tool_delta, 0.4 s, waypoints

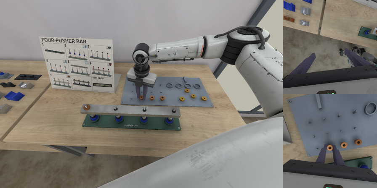R 1 452 362, 0 100 0, 93 0 -38, 25. L -526 222 74, 0 100 0, 94 0 34, 128. Base. Head -20 50. Camera 479, 0 77 64, 100 0 0

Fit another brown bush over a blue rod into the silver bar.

R432488370500500500475 L500500500 B500500500 E501500
